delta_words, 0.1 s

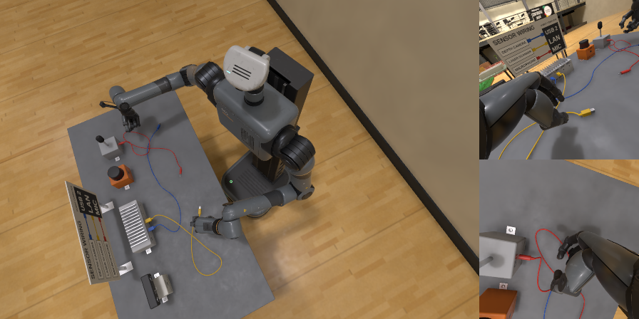R -622 1199 629, 2 61 -79, 1 79 61, 12, tips 17 26 108, 26 65 109, 6 44 75, -13 40 67. L -212 1175 163, -23 94 27, 97 20 12, 24, tips 17 -26 123, 25 -67 125, 6 -67 125, -13 -40 66. Base. Camera 1287, -3 93 36, 100 4 0

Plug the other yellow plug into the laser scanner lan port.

R right 0 tipaway 0 close 1t500500500i500500500m500500499r500500500 L left 26 down 25 away 20 tipnear 5 cw 5 tipright 3 open 1t500500500i500500500m500500500r500500500 B500500500
